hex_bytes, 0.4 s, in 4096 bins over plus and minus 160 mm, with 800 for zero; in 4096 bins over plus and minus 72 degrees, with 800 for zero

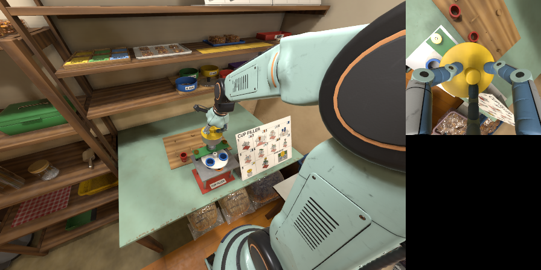R 44 420 477, -14 92 36, 73 -15 67, 38, tips 0 -27 147, 23 14 147, -23 13 146. Base. Head -24 44. Camera 1576, 0 70 72, 100 0 0

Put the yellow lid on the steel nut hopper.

7CA8AC6457C383381093F8007987FA85882E8007A8832806800800800800800
